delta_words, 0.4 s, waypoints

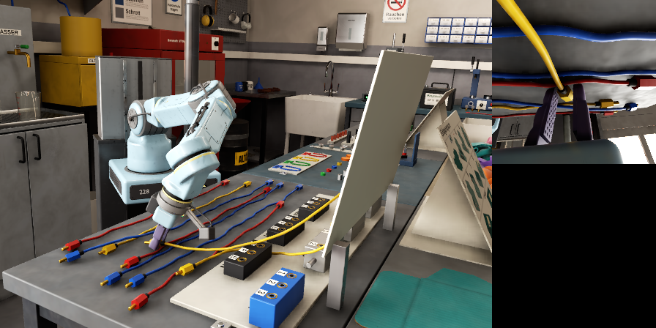R -165 378 831, -38 92 10, -24 0 -97, 21. Camera 393, 1 24 97, 100 -4 0

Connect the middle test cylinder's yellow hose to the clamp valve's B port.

R away 1 close 21
